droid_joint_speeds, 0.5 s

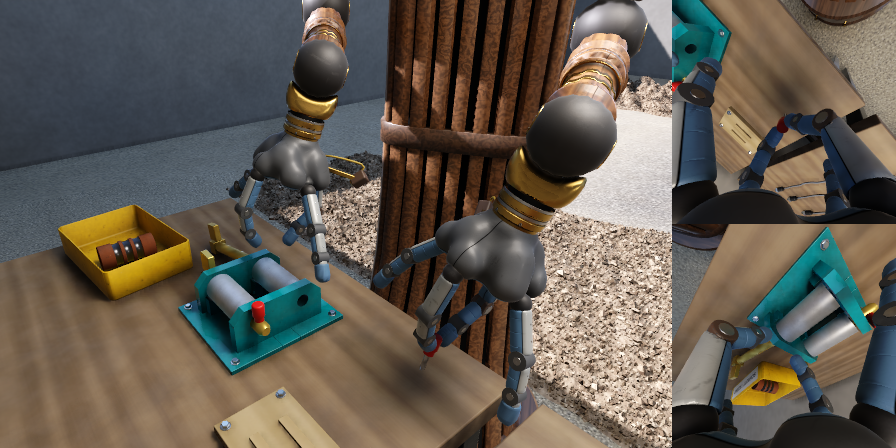R joints -27 -26 5 113 -16 -82 54, 382 -233 107, 20 -26 -94, 83 -46 31, 44, tips 0 -37 178, 145 0 159, 0 27 179, -144 0 159. L joints 5 -8 -12 95 19 -76 -27, 504 74 84, 14 -36 -92, -83 46 -31, 10, tips 0 14 177, 115 0 177, 0 -15 178, -116 0 177. Torso joints 699. Base. Camera 984 136 482, -82 -34 -45, -38 92 -1

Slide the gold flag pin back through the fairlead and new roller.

[0.08, -0.24, 0.67, 0.11, 1.02, 0.11, -0.78, 0.88, 0.000, 0.031, -0.005, -0.005, 0.000, 0.002, 0.000, -0.022, -0.008, 0.004, 0.000, 0.005, 0.00, 0.00, 0.00, -0.01, 0.00, 0.00, 0.00, 1.00, 0.000, 0.000, 0.000, 0.000, 0.000, 0.000, 0.000, 0.000, 0.000, 0.000, 0.000, 0.000, 0.001, 0.000, 0.000, 0.000]
